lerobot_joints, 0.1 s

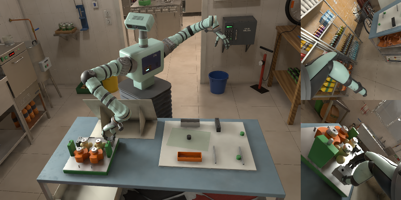R joints 71 99 -96 100 -134 114 -59, 299 -571 82, -1 -2 -100, -78 -63 2, 29, tips 13 18 104, 20 60 105, 6 60 105. L joints -30 92 61 111 123 -95 46, 360 471 330, 0 0 -100, -100 0 0, 81, tips 13 10 103, 18 -89 104, 3 -89 105. Torso joints 300. Base. Camera 1304 -1100 1003, -64 56 -53, 69 72 -9
{"right_j1.pos": 71.2, "right_j2.pos": 98.6, "right_j3.pos": -95.9, "right_j4.pos": 100.4, "right_j5.pos": -133.7, "right_j6.pos": 113.6, "right_j7.pos": -58.6, "right_grip.pos": 36, "right_thumb_x.pos": 13.1, "right_thumb_y.pos": 17.8, "right_thumb_z.pos": 104.4, "right_index_x.pos": 20.2, "right_index_y.pos": 59.6, "right_index_z.pos": 105.2, "right_middle_x.pos": 5.8, "right_middle_y.pos": 59.6, "right_middle_z.pos": 105.1, "left_j1.pos": -30.0, "left_j2.pos": 92.2, "left_j3.pos": 61.4, "left_j4.pos": 111.1, "left_j5.pos": 123.2, "left_j6.pos": -94.8, "left_j7.pos": 45.7, "left_grip.pos": 100, "left_thumb_x.pos": 12.7, "left_thumb_y.pos": 10.3, "left_thumb_z.pos": 103.3, "left_index_x.pos": 17.8, "left_index_y.pos": -89.0, "left_index_z.pos": 104.3, "left_middle_x.pos": 3.4, "left_middle_y.pos": -89.5, "left_middle_z.pos": 105.3, "t1.pos": 300.0, "forward.pos": 0.0, "left.pos": 0.0, "turn_left.pos": 0.0}

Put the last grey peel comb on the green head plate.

{"right_j1.pos": 70.6, "right_j2.pos": 98.2, "right_j3.pos": -95.9, "right_j4.pos": 100.3, "right_j5.pos": -133.4, "right_j6.pos": 112.8, "right_j7.pos": -57.8, "right_grip.pos": 18, "right_thumb_x.pos": 15.3, "right_thumb_y.pos": 44.1, "right_thumb_z.pos": 96.3, "right_index_x.pos": 18.6, "right_index_y.pos": 46.0, "right_index_z.pos": 101.7, "right_middle_x.pos": 5.1, "right_middle_y.pos": 47.0, "right_middle_z.pos": 100.8, "left_j1.pos": -30.0, "left_j2.pos": 92.2, "left_j3.pos": 61.4, "left_j4.pos": 111.1, "left_j5.pos": 123.1, "left_j6.pos": -94.8, "left_j7.pos": 45.7, "left_grip.pos": 100, "left_thumb_x.pos": 12.7, "left_thumb_y.pos": 10.2, "left_thumb_z.pos": 103.3, "left_index_x.pos": 17.8, "left_index_y.pos": -89.0, "left_index_z.pos": 104.3, "left_middle_x.pos": 3.4, "left_middle_y.pos": -89.4, "left_middle_z.pos": 105.3, "t1.pos": 300.0, "forward.pos": 0.1, "left.pos": 0.0, "turn_left.pos": 0.0}
